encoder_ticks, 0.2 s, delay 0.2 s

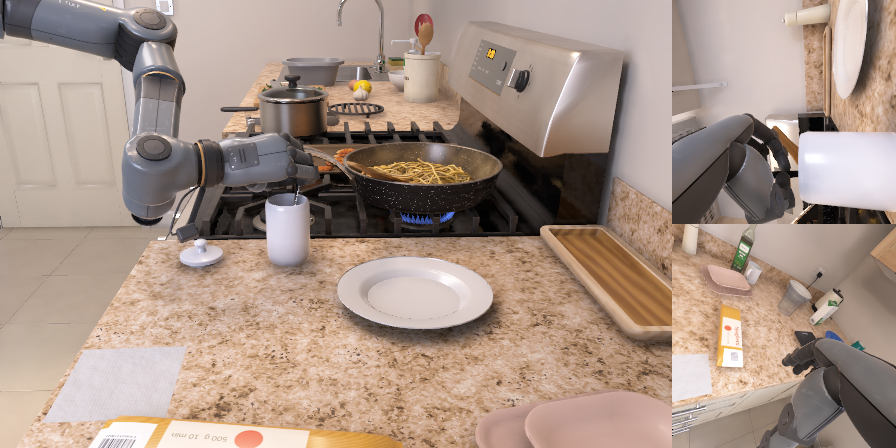R joints 83 47 -62 87 -118 79 -123, 627 -23 1153, 0 0 -100, 100 0 0, 96, tips 17 -13 122, 29 106 123, 6 107 125, -18 107 121. L joints 41 69 -73 96 -4 -104 69, 559 503 1033, -18 89 -42, -82 -37 -43, 0, tips 17 -35 108, 24 -51 109, 6 -44 69, -13 -42 61. Torso joints 739. Camera 1201 -96 1302, -64 67 -36, 72 69 0
2997,2583,1341,3033,702,2948,647,96,17,-13,122,29,106,123,6,107,125,-18,107,121,2520,2836,1217,3142,1997,869,2834,0,17,-35,108,24,-51,109,6,-44,69,-13,-42,61,739

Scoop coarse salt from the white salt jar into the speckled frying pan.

2997,2582,1341,3031,702,2948,646,96,17,-13,122,29,106,124,6,107,125,-18,107,121,2481,2876,1288,3195,2073,933,2893,0,18,-40,105,24,-47,106,6,-44,69,-13,-42,61,739
